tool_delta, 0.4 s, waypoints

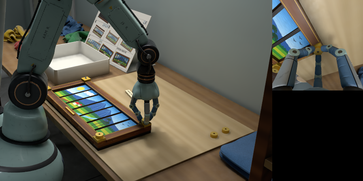R 43 695 1228, 0 100 0, 91 0 -42, 20, tips 0 -17 146, 17 9 146, -14 11 146. Base. Camera 1561, 1 43 90, 100 -2 0

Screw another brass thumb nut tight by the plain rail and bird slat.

R500499500500500539486t500521489i471486481m524480482 B500500500
